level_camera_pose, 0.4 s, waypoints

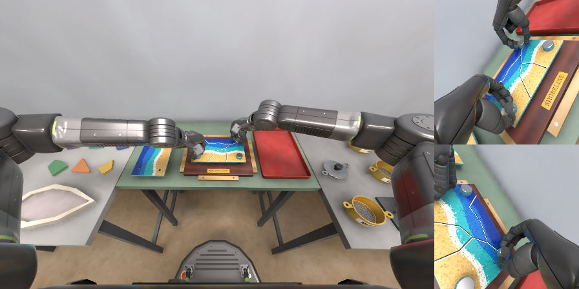R 92 463 439, 1 100 -1, -47 1 88, 17, tips 16 31 124, 24 62 125, 6 63 125, -10 40 58, -21 40 53. L -80 462 358, 0 100 0, -49 0 -87, 17, tips 14 -30 124, 23 -63 125, 6 -62 125, -10 -41 57, -22 -41 52. Base. Head 0 46. Camera 528, 0 75 66, 100 0 0
R523616360501600499453501588017t500500500i500500500m500500500r500500500l500500500 L480615339500600500451500413017t500500500i500500500m500500500r500500500l500500500 B500500500 E500500

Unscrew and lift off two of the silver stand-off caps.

R523616360500600499410500543002t499516495i499493498m500492497r500501498l500501498 L480615340500600500511500401003t504483495i499509497m500508497r500500499l500499498
